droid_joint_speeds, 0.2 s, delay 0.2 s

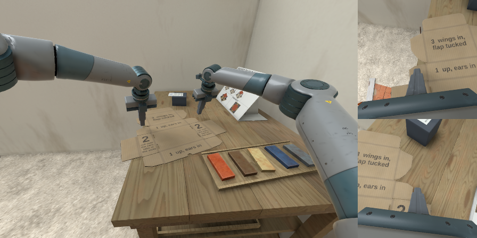R joints 107 30 -100 68 94 -74 24, 829 -237 51, 37 6 -93, 24 -97 4, 0. L joints 125 13 -126 83 -74 67 -103, 739 94 54, 35 13 -93, 28 -96 -3, 0. Torso joints 454. Base. Head -8 28. Camera 146 -14 389, 87 -12 -48, -14 -99 0

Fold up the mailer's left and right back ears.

[-0.13, 0.05, 0.00, 0.06, -0.05, 0.08, 0.00, 1.00, -0.09, 0.01, -0.06, 0.14, -0.14, -0.13, 0.17, 1.00, 0.000, 0.000, 0.000, 0.00, 0.00, 0.00]
